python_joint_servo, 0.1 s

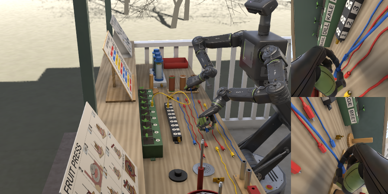R joints 81 27 -118 120 33 -105 91, 405 -180 57, 0 -56 -83, 100 -1 1, 1, tips 18 37 105, 18 61 107, 6 45 62, -10 43 55, -22 42 50. L joints 48 70 -78 120 14 -78 54, 429 394 59, 1 54 -84, -100 1 -1, 2, tips 18 -36 105, 19 -59 108, 7 -45 62, -10 -43 55, -22 -42 51. Torso joints 402. Base. Camera 814 1810 886, -4 -92 -40, -100 5 -2
right.servo_j([1.418, 0.479, -2.052, 2.092, 0.583, -1.827, 1.583])
right.gripper.move(0.001)
right.move_thumb(0.018, 0.037, 0.105)
right.move_index(0.018, 0.061, 0.107)
right.move_middle(0.006, 0.045, 0.062)
right.move_ring(-0.010, 0.043, 0.055)
right.move_little(-0.022, 0.042, 0.050)
left.servo_j([0.845, 1.226, -1.353, 2.102, 0.251, -1.355, 0.935])
left.gripper.move(0.002)
left.move_thumb(0.018, -0.036, 0.105)
left.move_index(0.019, -0.059, 0.108)
left.move_middle(0.007, -0.045, 0.062)
left.move_ring(-0.010, -0.043, 0.055)
left.move_little(-0.022, -0.042, 0.051)
torso.move(0.402)
base.move(0.000, 0.000, 0.000)

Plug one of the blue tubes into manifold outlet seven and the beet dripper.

right.servo_j([1.482, 0.587, -1.994, 2.021, 0.604, -1.605, 1.502])
right.gripper.move(0.000)
right.move_thumb(0.018, 0.046, 0.100)
right.move_index(0.020, 0.052, 0.103)
right.move_middle(0.006, 0.045, 0.063)
right.move_ring(-0.010, 0.042, 0.055)
right.move_little(-0.022, 0.042, 0.051)
left.servo_j([0.915, 1.177, -1.279, 1.988, 0.433, -1.255, 0.886])
left.gripper.move(0.000)
left.move_thumb(0.019, -0.048, 0.099)
left.move_index(0.020, -0.046, 0.101)
left.move_middle(0.007, -0.045, 0.063)
left.move_little(-0.021, -0.041, 0.051)
torso.move(0.403)
